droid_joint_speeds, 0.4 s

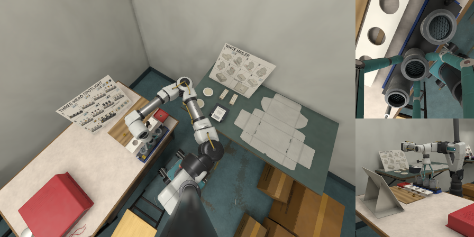R joints 100 31 -91 119 -87 89 79, 388 -17 98, -1 0 -100, -99 -15 1, 54, tips 0 -33 199, 31 13 199, -26 21 199. Torso joints 249. Base. Camera 132 -46 987, 25 -25 -93, -70 -71 0

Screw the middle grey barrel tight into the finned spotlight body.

[0.00, 0.00, 0.00, 0.00, 0.00, 0.00, 0.00, 0.62, 0.000, -0.013, 0.003, 0.014, 0.018, 0.000, -0.014, -0.001, 0.000, 0.000, 0.000, 0.000, 0.000]
